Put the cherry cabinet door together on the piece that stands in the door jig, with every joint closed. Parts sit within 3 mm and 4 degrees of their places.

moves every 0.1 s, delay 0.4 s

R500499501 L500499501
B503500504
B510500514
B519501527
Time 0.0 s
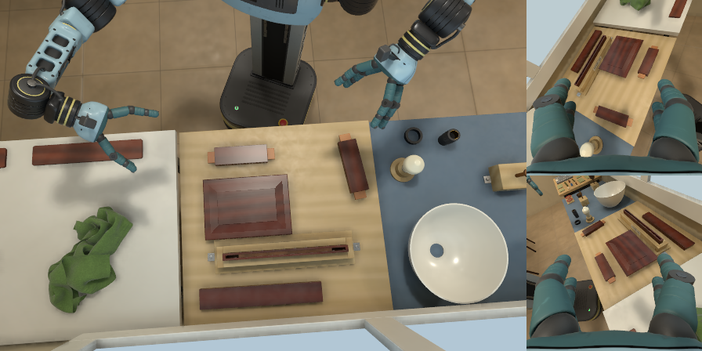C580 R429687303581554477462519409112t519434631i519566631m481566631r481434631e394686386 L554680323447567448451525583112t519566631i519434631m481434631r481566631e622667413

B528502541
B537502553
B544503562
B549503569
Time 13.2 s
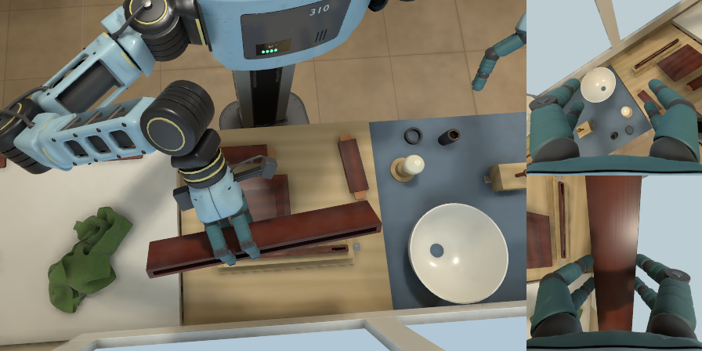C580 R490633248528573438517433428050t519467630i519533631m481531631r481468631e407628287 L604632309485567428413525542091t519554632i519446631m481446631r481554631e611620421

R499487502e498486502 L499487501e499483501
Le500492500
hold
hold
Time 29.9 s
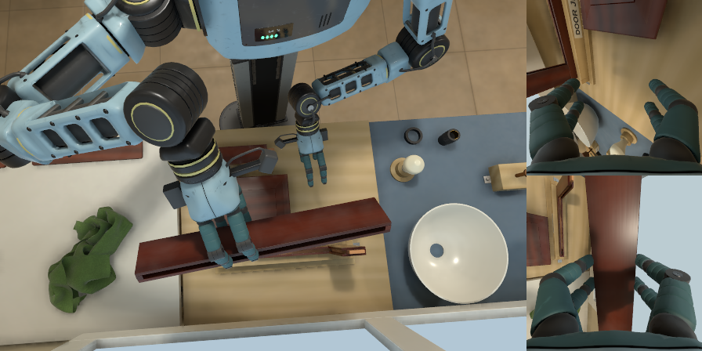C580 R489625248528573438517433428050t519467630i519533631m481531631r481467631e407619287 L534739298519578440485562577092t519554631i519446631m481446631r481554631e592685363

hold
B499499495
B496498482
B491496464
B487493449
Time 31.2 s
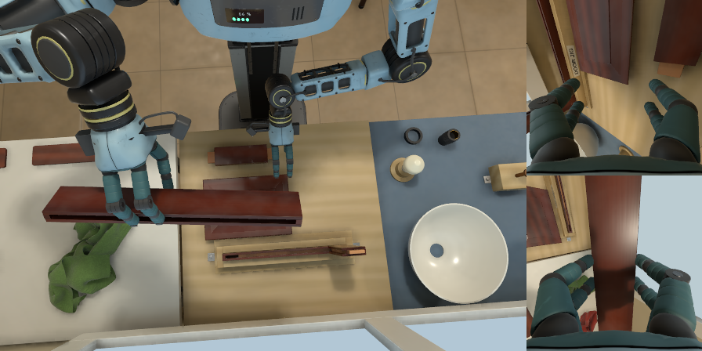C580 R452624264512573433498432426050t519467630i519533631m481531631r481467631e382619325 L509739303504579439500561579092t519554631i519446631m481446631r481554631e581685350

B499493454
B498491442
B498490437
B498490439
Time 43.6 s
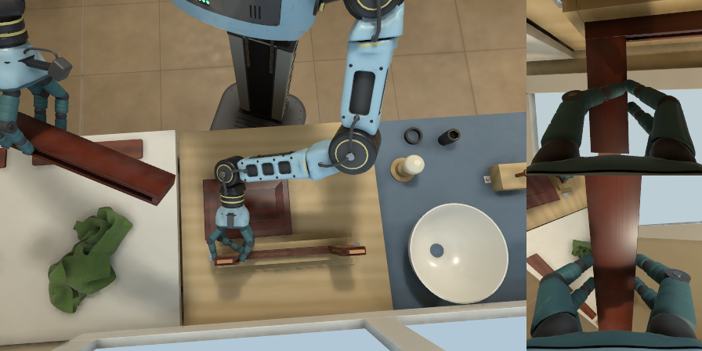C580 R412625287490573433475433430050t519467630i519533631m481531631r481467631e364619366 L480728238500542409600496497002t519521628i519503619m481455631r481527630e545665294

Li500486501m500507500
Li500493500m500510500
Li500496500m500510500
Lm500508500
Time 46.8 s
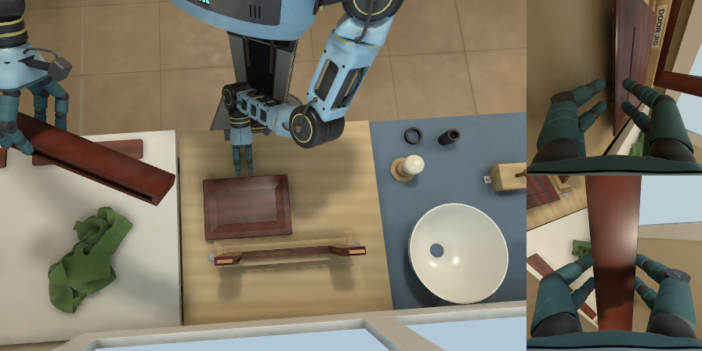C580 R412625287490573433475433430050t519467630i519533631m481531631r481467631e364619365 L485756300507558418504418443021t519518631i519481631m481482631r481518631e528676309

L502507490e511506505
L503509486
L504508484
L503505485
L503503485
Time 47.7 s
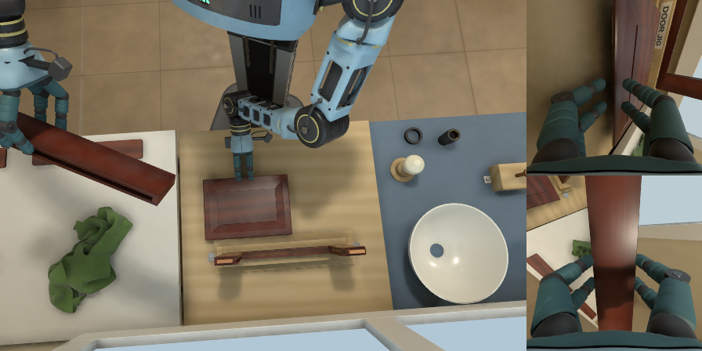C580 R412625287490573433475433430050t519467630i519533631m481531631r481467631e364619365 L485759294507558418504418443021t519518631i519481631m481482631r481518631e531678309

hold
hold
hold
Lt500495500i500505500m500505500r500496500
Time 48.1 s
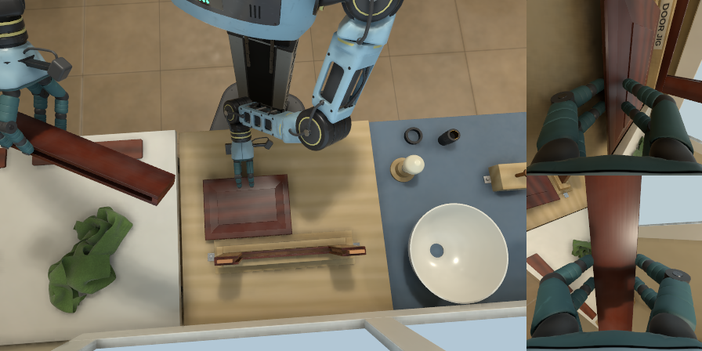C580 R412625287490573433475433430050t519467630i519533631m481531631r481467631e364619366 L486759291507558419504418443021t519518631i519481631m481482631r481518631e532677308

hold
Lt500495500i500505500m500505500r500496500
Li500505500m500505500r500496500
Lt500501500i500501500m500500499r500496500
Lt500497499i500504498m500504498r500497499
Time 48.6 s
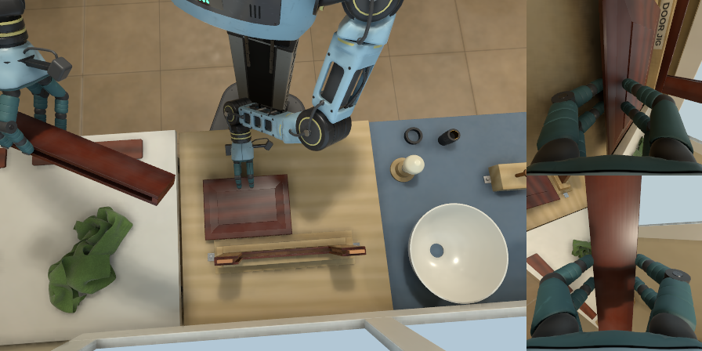C580 R412625287490573433475433430050t519467630i519533631m481531631r481467631e364619366 L486760290507558419504418443015t519515631i519484631m481484631r481516631e532677308

Lt500493497i500510495m500510495r500491496
Lt500489496i500516493m500517493r500486494
L501494500t500490496i500516493m500517493r500486494
L501485498
L502474494m500515494
L502466490
L502461485502500501500
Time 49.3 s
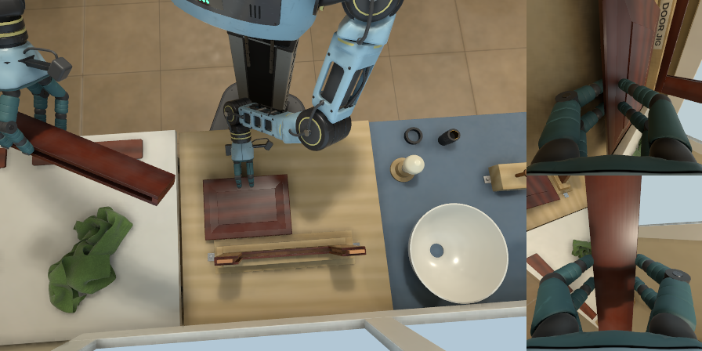C580 R412625287490573433475433430050t519467630i519533631m481531631r481467631e364619365 L486759290507557418504418443009t519513630i519487631m481487630r481513630e532677308

L503458479504500501500
L503459475508499501500
L503464475512499501500
L502471478514500501500e521470476
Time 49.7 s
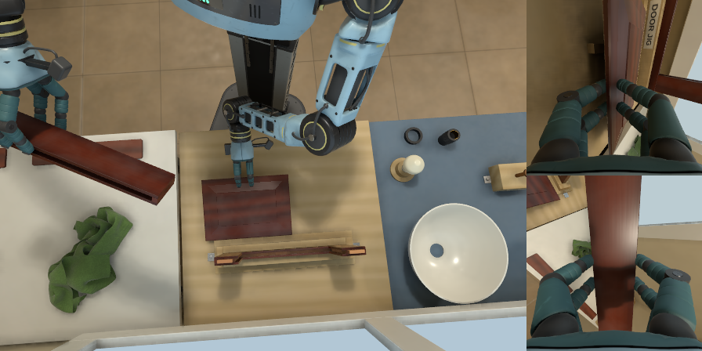C580 R412625287490573433475433430050t519467630i519533631m481531631r481467631e364619365 L486751289506558419504418442004t519510629i519490630m481490630r481510629e536672302

L502477481514500501500
L502483486510500501500
L502490492506500501500
L501495497
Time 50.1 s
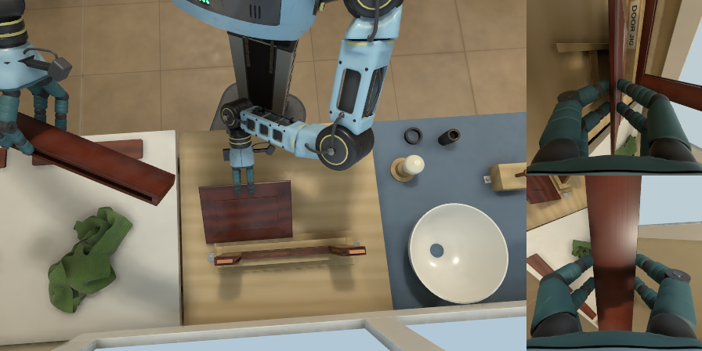C580 R412625287490573433475433430050t519467630i519533631m481531631r481467631e364619366 L487739281506566425505425434003t519510629i519491629m481491630r481510629e544663293

Li500510496m500511495
hold
hold
L501499501t500486493i500521488m500522487r500478487
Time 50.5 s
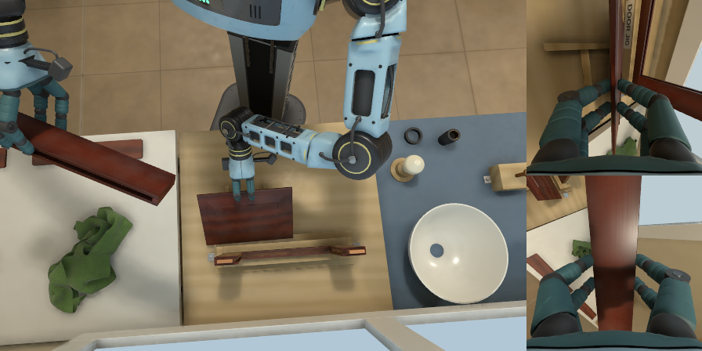C580 R412625287490573433475433430050t519467630i519533631m481531631r481467631e364619366 L487734277505574433506433426003t519510629i519491629m481491630r481510629e548658289

L501498501t500477486i500534476m500534475r500466475
L501490501500500500500t500474483i500537471m500537470r500463470
L502479500502500500500
L504464494509500500500
L507452487516500501500
L510443481522500501500i500535472m500535472r500463470
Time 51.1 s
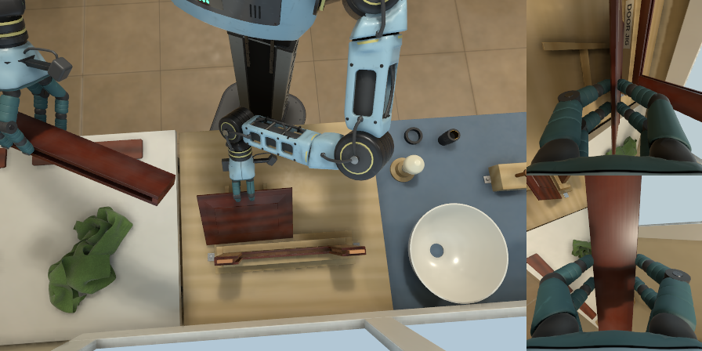C580 R412625287490573433475433430050t519467630i519533631m481531631r481467631e364619366 L487734277505574433506433426001t519509629i519492629m481492629r481509629e548658289

L513438477526499500500
L515435474527499499500
L517434473527499499500
L519433473526499498500
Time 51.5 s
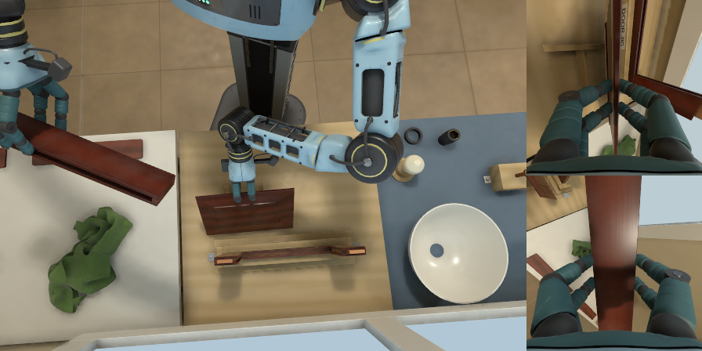C580 R412625287490573433475433430050t519467630i519533631m481531631r481467631e364619366 L488722274505582443506442419000t519509629i519493628m481493628r481509629e556649286

L520432473524499498500
L522432474522499498500
L525433474519500499500
L528435474513500500500e509474501
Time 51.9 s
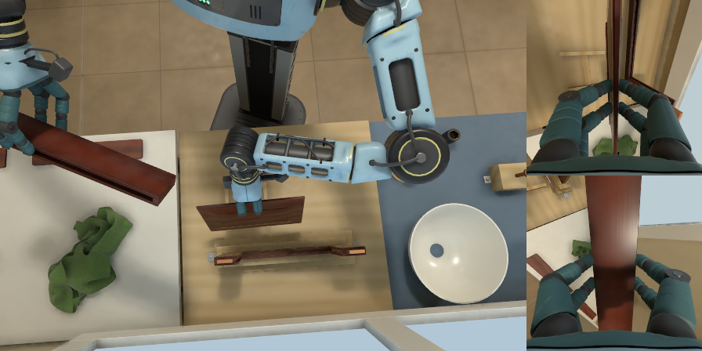C580 R412625287490573433475433430050t519467630i519533631m481531631r481467631e364619366 L493702266507595470507470405000t519509629i519493628m481493628r481509629e566636284

L531437475508501500500i500535473m500535473r500462469e512474503
L533442477506501503500e513478504
L532449479507501505500e513483506
L527463481509500507500e511489506
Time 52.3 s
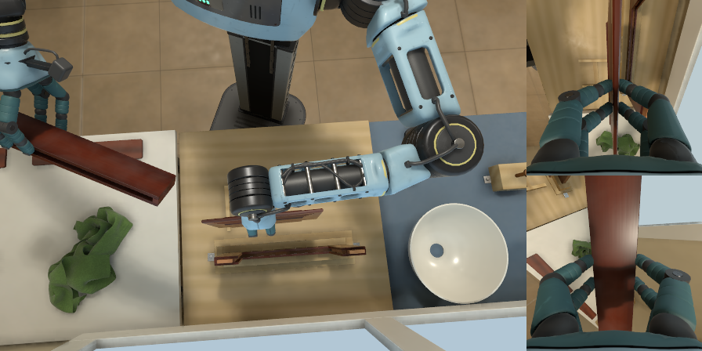C580 R412625287490573433475433430050t519467630i519533631m481531631r481467631e364618366 L501681258509599494507493400000t519509629i519493628m481493628r481509629e570627284

L520476484509499508500
L512487489
hold
L502497500501500501500
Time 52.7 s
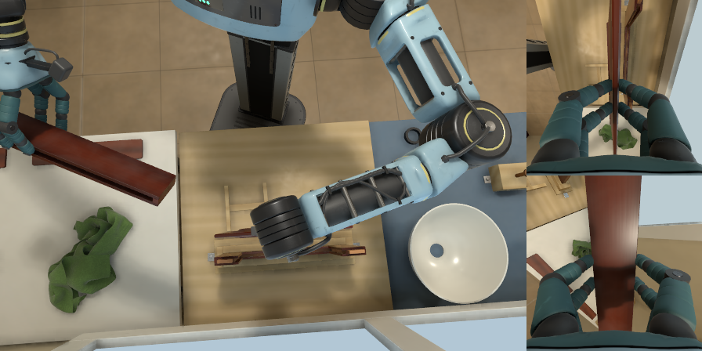C580 R412625287490573433475433430050t519467630i519533631m481531631r481467631e364619366 L511663250505600502506502400000t519509629i519493628m481493628r481509629e575620286

L500498502
hold
hold
L501499498497500499500
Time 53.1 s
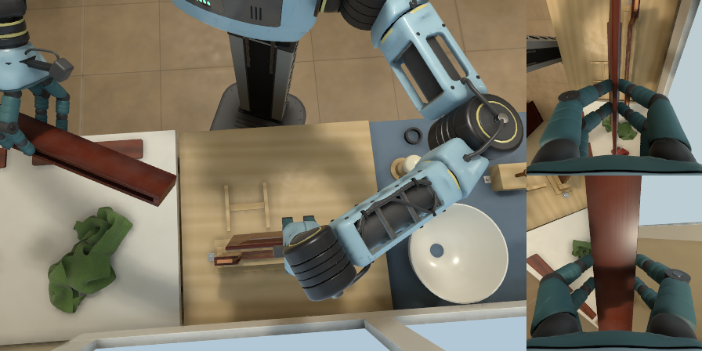C580 R413625287490573433475433430050t519467630i519533631m481531631r481467631e364619365 L515659246498600509507509401000t519509629i519493628m481493628r481509629e576620287

L501499495494500499500
L501499492492500499500
L501499490491500499500i500535474r500462468
L501502487493500500500
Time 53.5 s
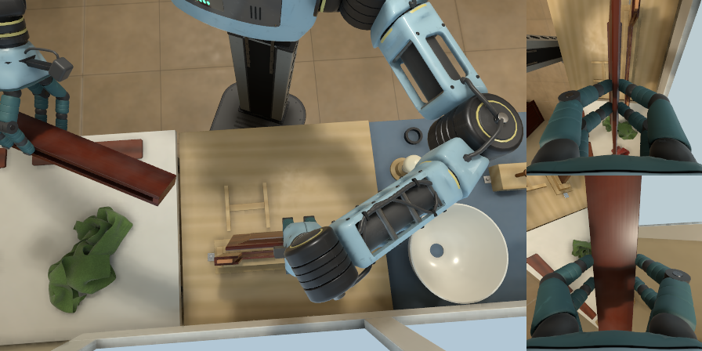C580 R412624287490573433475433430050t519467630i519533631m481531631r481467631e364619366 L515659246498600510507510401000t519509629i519493628m481493628r481509629e576620287

L501505485494500500500
L501509487
L501511491
L501508496
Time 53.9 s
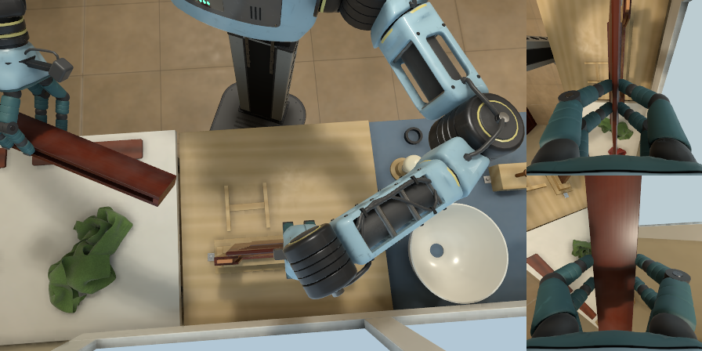C580 R412625287490573433475433430050t519467630i519533631m481531631r481467631e364619365 L515659242500600501507501400000t519509629i519493628m481493628r481509629e576620287

hold
hold
hold
L500498502
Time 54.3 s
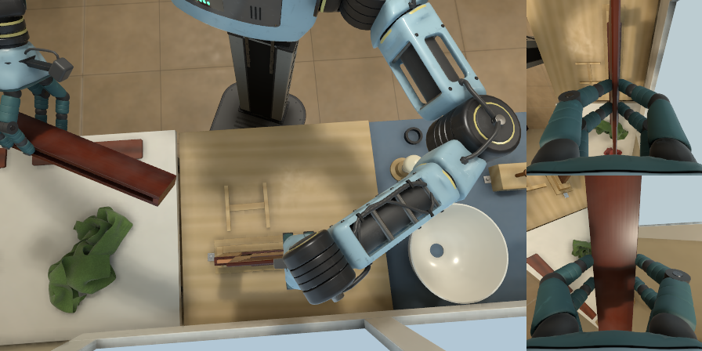C580 R412625287490573433475433430050t519467630i519533631m481531631r481467631e364619365 L515663238500600498507498400000t519509629i519493629m481493628r481509629e575621286

hold
hold
hold
L499497502
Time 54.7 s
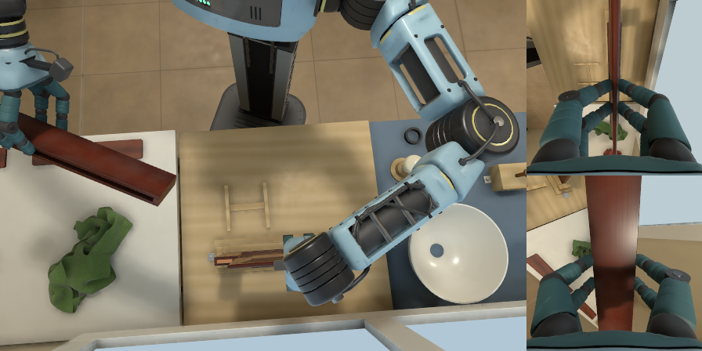C580 R412625287490573433475433430050t519467630i519533631m481531631r481467631e364619366 L516663238500600497507497400000t519509629i519493629m481493628r481509629e575621286

L499497503m500535474r500462467
hold
hold
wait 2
L501500501
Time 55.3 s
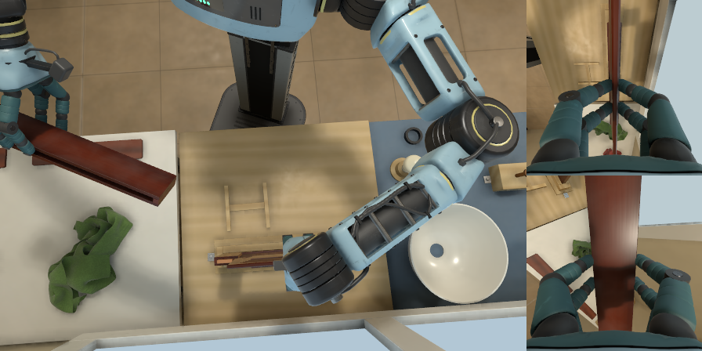C580 R412625287490573433475433430050t519467630i519533631m481531631r481467631e364619365 L515663238500600497507497400000t519509629i519492629m481493629r481509629e575621286

L502502500
L502504500
L502505501
L501505502
L501505502
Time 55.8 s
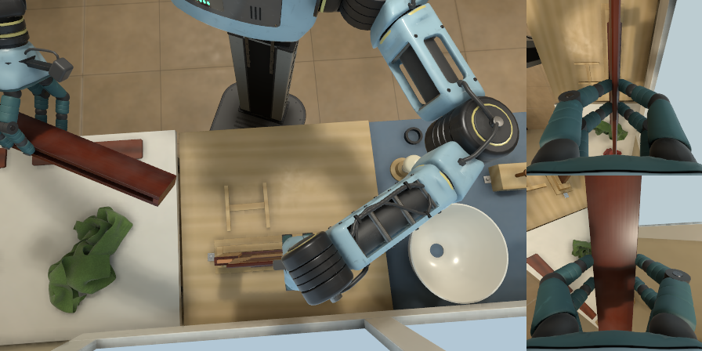C580 R412625287490573433475433430050t519467630i519533631m481531631r481467631e364619365 L515663238500600497507497400000t519509629i519492629m481493629r481509629e575621286

L500504502
L500504502
hold
hold
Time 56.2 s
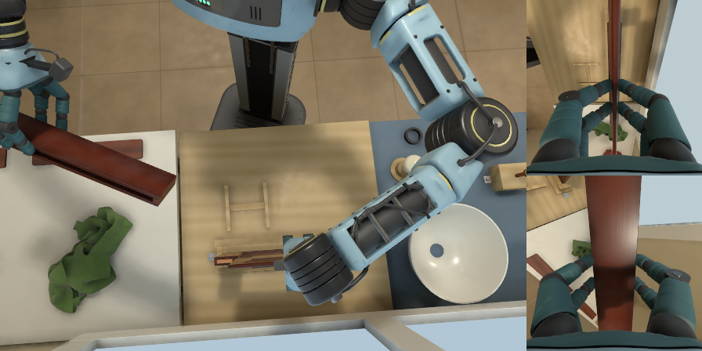C580 R412625287490573433475433430050t519467630i519533631m481531631r481467631e364619366 L516666237499600497507497400000t519509629i519492629m481493629r481509629e575622287

Lt499475484i500534474r500462466
hold
hold
L500510501
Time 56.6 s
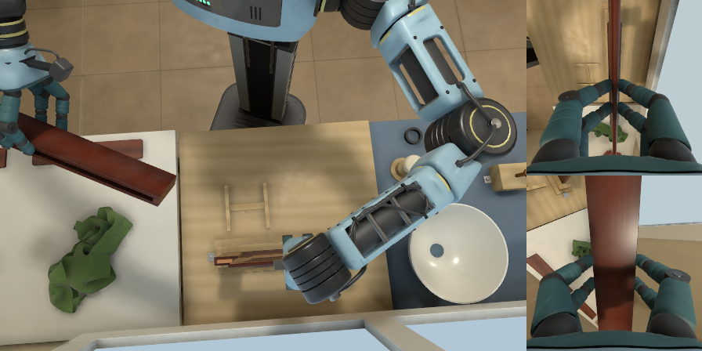C580 R412625287490573433475433430050t519467630i519533631m481531631r481467631e364619366 L516667237500600497507497400000t519509629i519492629m481493629r481509629e576623287

L500522501
L500534501
L500539501
L501542501
L501543502e499513501
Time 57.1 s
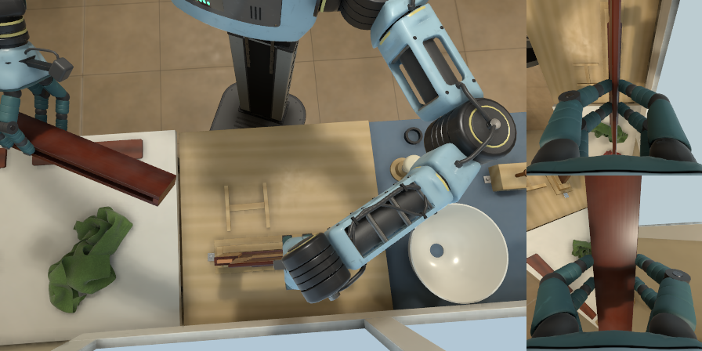C580 R412625287490573433475433430050t519467630i519533631m481531631r481467631e364619366 L515671237500600497507497400000t518509629i519492628m481493629r481509629e576624287

L501544502e497512500
L500543502
L500542501
L500538501499500501500
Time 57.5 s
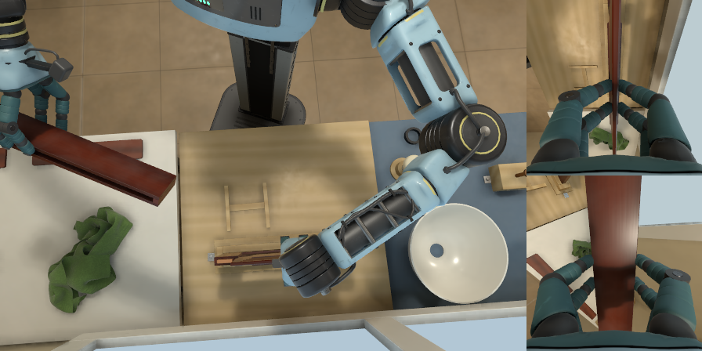C580 R412625287490573433475433430050t519467630i519533631m481531631r481467631e364619366 L516685237500600498507498400000t518509629i519492628m481493629r481509629e576629287

L500530501
L500521502
L500514502
L500511501
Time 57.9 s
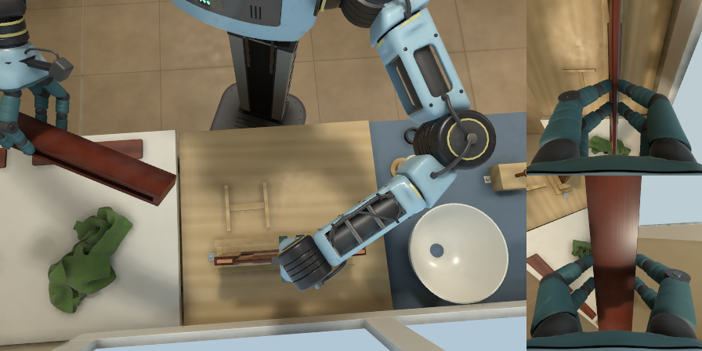C580 R412625287490573433475433430050t519467630i519533631m481531631r481467631e364619366 L515699237500600498507498400000t518509629i519492628m481493629r481509629e574633287

L500510502
L500509502
hold
L501502501t500475484i500534475m500535474r500462465
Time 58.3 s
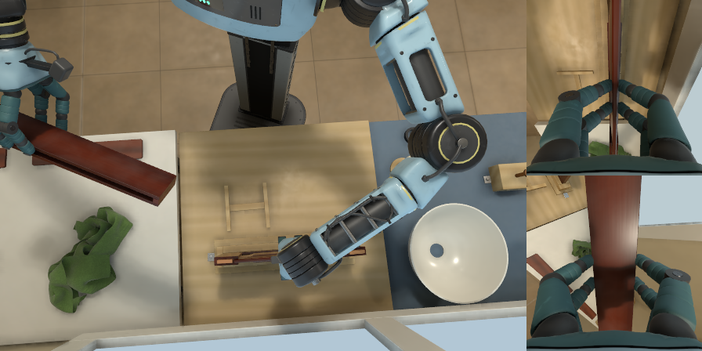C580 R412625287490573433475433430050t519467630i519533631m481531631r481467631e364619366 L515706237499600497507497400000t518509629i519492628m481493629r481509629e574636287

hold
hold
hold
hold
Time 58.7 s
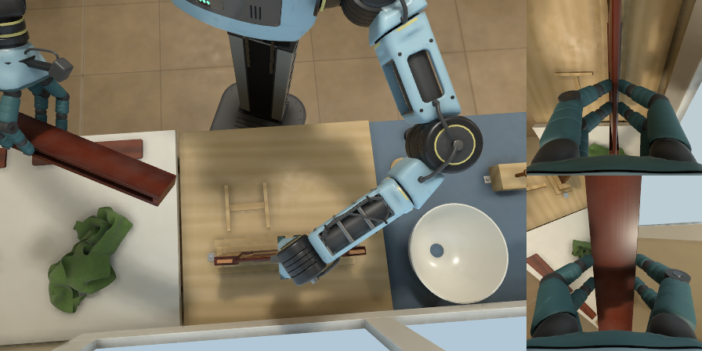C580 R412625287490573433475433430050t519467630i519533631m481531631r481467631e364619366 L515709237499600497507497400000t518509629i519492628m481493629r481509629e573637287

L501500501t500486493i500519490m500520489r500477486
Lt499500500i500500501m500500501r500500501
Lt500502500i500498500m500498500r500502500
Lt500504500i500496500m500496500r500504500
Lt500511500i500488500m500488500r500511500
Lt500520501i500479501m500478501r500520501
Lt500516501i500483501m500482501r500516501
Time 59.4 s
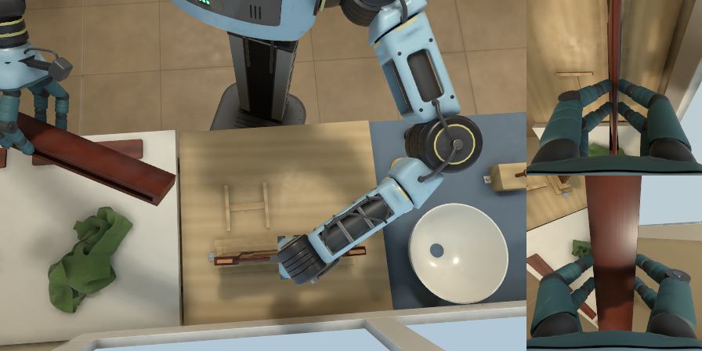C580 R412625287490573433475433430050t519467630i519533631m481531631r481467631e364619366 L515709237499600497507497400003t518510629i519491629m481491630r481511630e573637287

Lt500509501i500489501m500489501
hold
hold
hold
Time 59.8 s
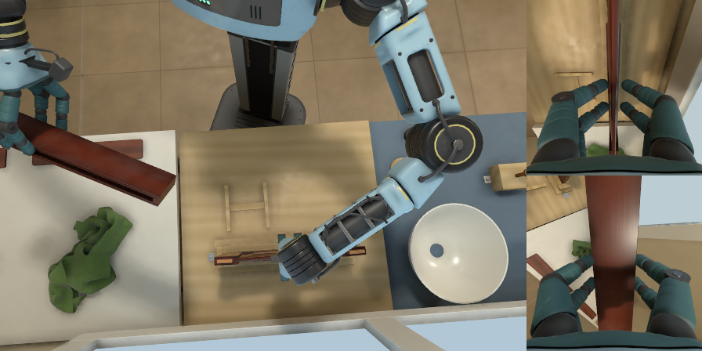C580 R412625287490573433475433430050t519467630i519533631m481531631r481467631e364619366 L515709237499600497507497400032t518525630i519477630m481477630r481523630e573637287

hold
R507503497500499497500 L500489501t500503500i500496500m500497500r500503500
R515508492499498494500 L500478501
R526515485500498487500t500531490m500453476r500549473 L499467502501498505500m500497500
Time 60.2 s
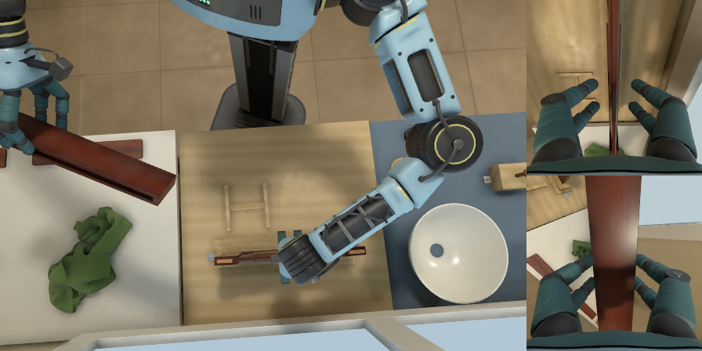C580 R412625287490573433475433430050t519467630i519533631m481531631r481467631e364619366 L515709237499600497507497400043t518530631i519471631m481470631r481530631e573637288

R535520479501499480500 L497462503503495511500
R544524473503501474500 L495459505505491519500
R549528469505503470500 L493457507507487526500
R552530466509505468500 L491456508509484531500e527492516
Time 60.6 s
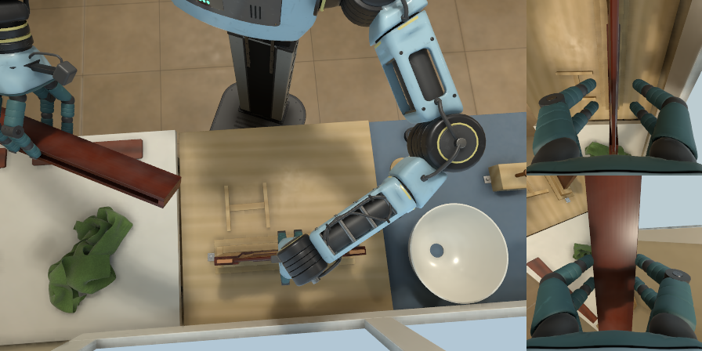C580 R416627284495574433472434430050t519467630i519533631m481531631r481468631e365620363 L515704237498600497507497400049t518533631i519467631m481468631r481532631e574635288

R553530466512506468500 L490454508511482533500
R553530465516507470500 L488452508514481532500
R552529465518508472500 L487450508516479531500
R549528467520509475500 L486448508519478529500
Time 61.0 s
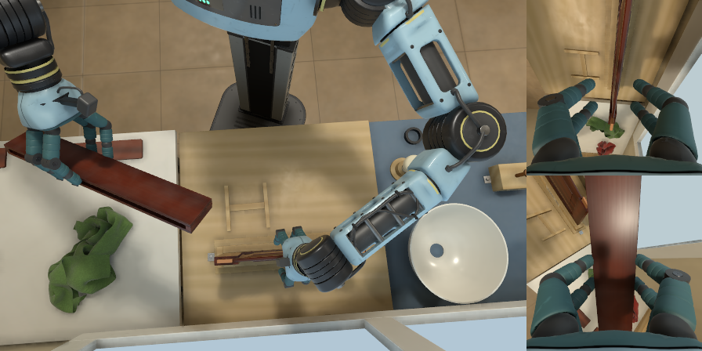C580 R432636274517576437452450428050t519467630i519533631m481531631r481468631e369626353 L512690239473596501520507402050t518533631i519467631m481467631r481532631e582633292

R545525470519509479500 L485446508521478527500
R537520476516508484500 L485445508523478524500
R528514482512507489500 L484444507525478522500
R516508490507505493500 L483445507526478521500e506493505
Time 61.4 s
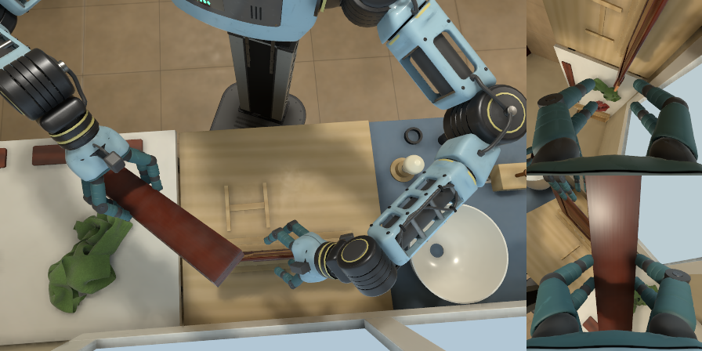C580 R449646262537579450435484426050t519467630i519533631m481531631r481468631e379633339 L507674241440580505535532412050t518533631i519467631m481467631r481532631e590631297

L481447506527479521500
L480453504527480520500
L478461502525482519500
R499499502 L476475501518486516500
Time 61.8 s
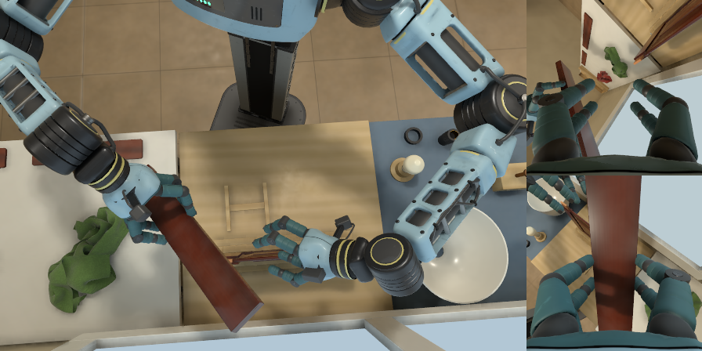C580 R461652255545580460428506431050t519467630i519533631m481531631r481468631e388636331 L502655243420560506542563435050t518533631i519467631m481467631r481532631e593629300

L475487500511490512500
L481495500505495508500
hold
L496499502501499502500
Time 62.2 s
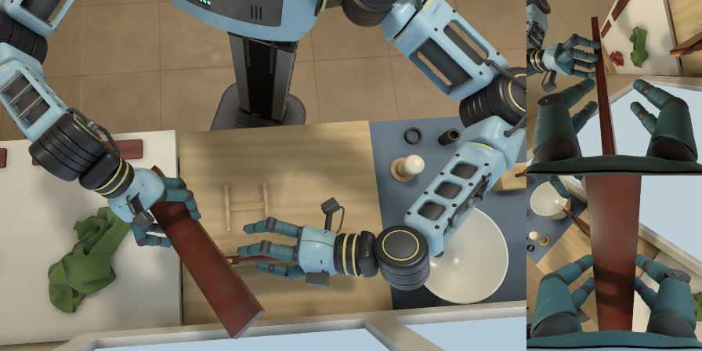C580 R461652255546580460427507432050t519467630i519533631m481531631r481468631e388636331 L495641243409541502537586464050t518533631i519467631m481467631r481532631e594628301

hold
hold
hold
hold
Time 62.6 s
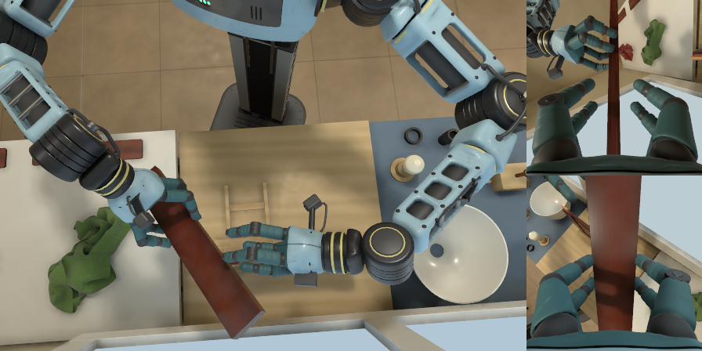C580 R461652255545580460427507432050t519467630i519533631m481531631r481468631e388636331 L490640243406534500533590470050t518533631i519467631m481467631r481532631e593630300

hold
R498499502 L498500502
hold
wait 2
L491502502500500499500t500495500i500505500m500505500r500495500
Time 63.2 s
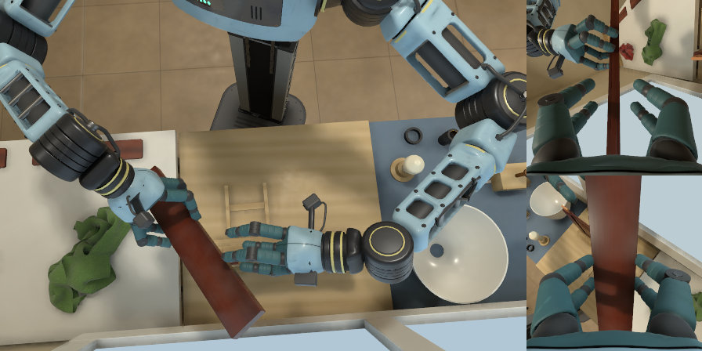C580 R461652255545580460427507432050t519467630i519533631m481531631r481468631e388636331 L490640243406534499533590470050t518533631i519467631m481467631r481532631e593630300

L482504502
L474507502m500505500
L471508502500500499500t500495500i500505500m500505500r500496500
L471509502i500504500m500505500r500496500
L472509502t500496500i500504500m500505500r500496500
